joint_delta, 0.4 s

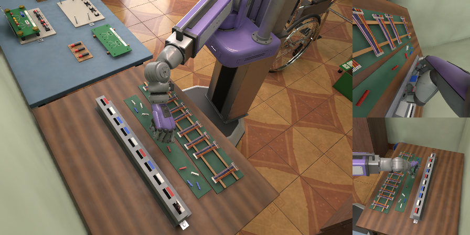R joints -32 84 35 36 -52 -97, 537 400 866, 46 12 -88, -25 97 0, 11, tips 18 26 104, 17 69 105, 6 36 86, -8 31 78, -18 32 70. Torso joints 607. Base. Camera 707 788 1593, -30 -50 -81, -90 43 7

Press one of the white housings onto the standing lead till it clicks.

R618498488533352444499i500500500m500500500r500500500l500500500 B500500500
